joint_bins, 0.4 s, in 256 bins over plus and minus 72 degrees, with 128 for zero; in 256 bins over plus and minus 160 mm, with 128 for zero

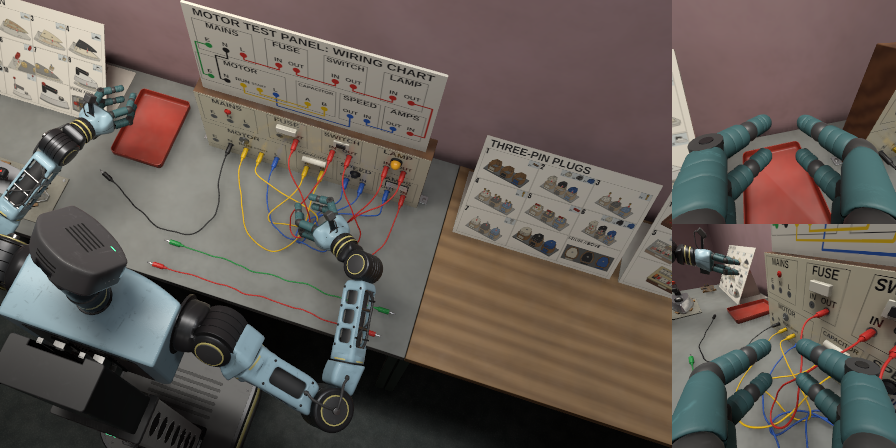R joints -29 57 33 118 123 -55 30, 449 -285 211, 55 78 -29, 82 -57 0, 22, tips 19 -19 131, 19 19 131, -19 20 131, -19 -20 131. L joints 7 41 -5 124 30 -48 107, 581 244 211, 92 -24 -29, -26 -97 0, 22, tips 19 19 131, 19 -19 131, -19 -19 131, -19 20 131. Torso joints 663. Base. Camera -169 -526 1682, 38 10 -92, 32 -95 2

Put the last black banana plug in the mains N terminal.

128 129 128 129 127 129 129 50 128 128 128 128 128 128 128 128 128 128 128 128 127 129 129 127 130 130 127 52 128 128 128 128 128 128 128 128 128 128 128 128 128 128 156 128
